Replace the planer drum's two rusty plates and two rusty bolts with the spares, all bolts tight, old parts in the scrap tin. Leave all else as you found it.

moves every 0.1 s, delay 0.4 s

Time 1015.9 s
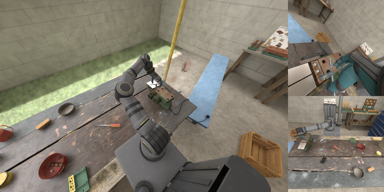C551 R524637392500600500586500449053t512506605i520572605m506572606e474591331 E462552

R503502499500415499500
R503503500500418499500
R501502501501425499500e607429478
R500497502503434499500e600453484
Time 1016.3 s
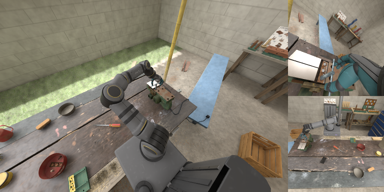C551 R525637393498600500596502527053t512506605i520572605m506572606e466581316 E462552

R500493503504440499500
R500491504503440500500
R500491505503437500500
R500492506503432501500
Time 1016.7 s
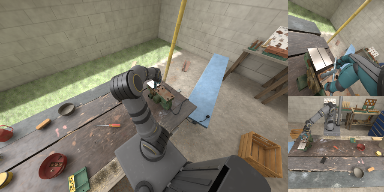C551 R525640392498600496545504589053t512506605i520572605m506572606e486556307 E462552

R499494506503425502500e523518537
R499496505502419502500
R498498503501415502500
R499499501501423502500
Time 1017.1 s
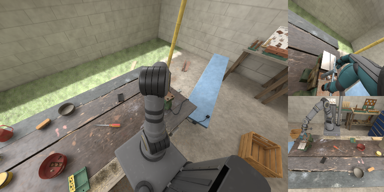C551 R525639392501600497484503599053t512506605i520572605m506572606e508549306 E462552

R500500499500446502500
R501500499500470502500
hold
hold
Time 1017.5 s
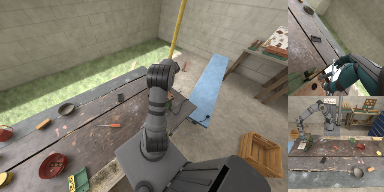C551 R525637394502600499417502555053t512506605i520572605m506572606e514555317 E462552

hold
hold
R500499500500524500500
R501497500500549500500
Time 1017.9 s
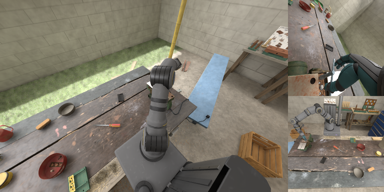C551 R525637394500600500403500523053t512506605i520572605m506572606e518562326 E462552

R501494499500571500500
R502491497500580500500
R502490497500578500500
R501490496501572500500
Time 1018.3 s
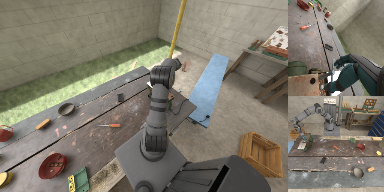C551 R525638394500600500405500531053t512506605i520572605m506572606e518562325 E462552

R501491497501565500500
R500492498501560500500
R499493500502556500500e459500487
R498493501502556499500e437511497
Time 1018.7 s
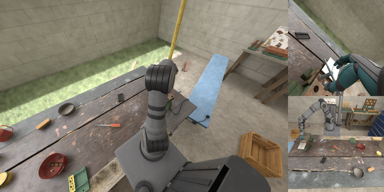C551 R525635393501600498455502589053t512506605i520572605m506572606e513552311 E462552

R498493502501563498500
R498491502501572497500
R497489502502580496500
R496490502502584496500
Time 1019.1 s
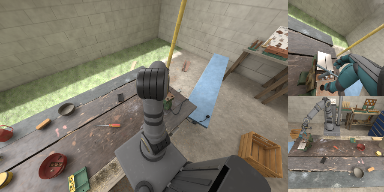C551 R525634392499600497517503599053t512506605i520572605m506572606e506548302 E462552

R495494501502585496500
R495499501500586497500
R496501500499587498500
R497503500498583498500
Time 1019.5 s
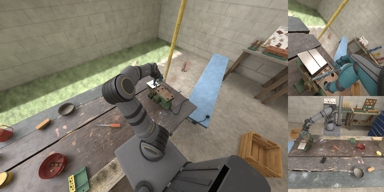C551 R526633392498600498579503562053t512506605i520572605m506572606e479559306 E462552

R498506499498562498500
R499511498498537499500
R499515498
R499517498499504500500
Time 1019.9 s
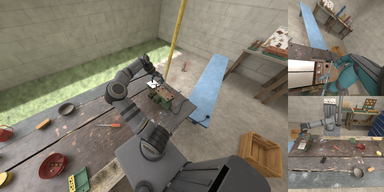C551 R524631393498600502597502478053t512506605i520572605m506572606e469581320 E462552

R500514500499489500500
R500509500499476500500e481498484
R501503499499465500500e476491476
R501500499500458500500
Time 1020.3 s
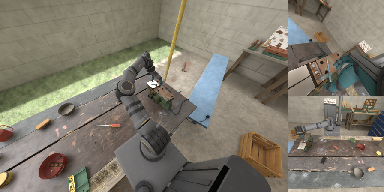C551 R524634392500600501580500439053t512506605i520572605m506572606e476589331 E462552

R502499499500446500500
R502499500500433500500
R503499500500423500500
R503500500500417499500
